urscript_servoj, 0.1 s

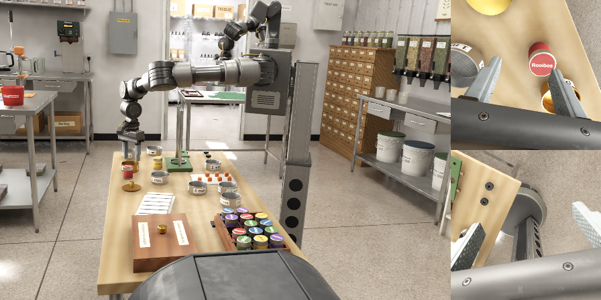R joints 164 55 -147 144 -68 30 -167, 319 -381 383, 0 0 -100, -48 -88 0, 110. L joints 87 29 -109 74 -69 3 24, 591 286 107, -1 0 -100, 92 -39 -1, 60. Torso joints 818. Base. Camera -62 1897 625, 15 -95 -26, -98 -17 6
servoj([2.8695, 0.9554, -2.5632, 2.5078, -1.1858, 0.5187, -2.9087]) # right
rq_move(0) # right
servoj([1.5157, 0.5005, -1.9091, 1.2946, -1.2112, 0.0561, 0.4156]) # left
rq_move(117) # left
set_torso([0.818])
set_base([0.000, 0.000, 0.0000])

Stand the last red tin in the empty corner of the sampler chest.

servoj([2.8698, 0.9530, -2.5605, 2.5119, -1.1828, 0.5197, -2.9017]) # right
servoj([1.4788, 0.4193, -1.9352, 1.1518, -1.1689, 0.0828, 0.3684]) # left
set_base([0.000, 0.000, 0.0002])
